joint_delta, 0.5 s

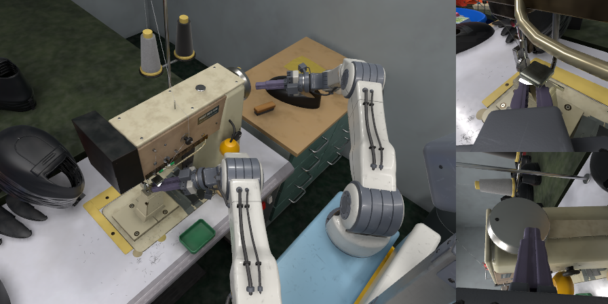R joints 52 68 66 80 78 138, 812 -480 1109, 78 57 -26, -21 -15 -97, 0. L joints -43 84 63 99 -68 -35, 824 -18 929, 68 62 -39, 67 -74 0, 10. Torso joints 855. Camera 272 337 1850, 41 -52 -75, -72 -69 8

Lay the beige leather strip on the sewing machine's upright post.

R500500500500500500501 L501500500499500500506
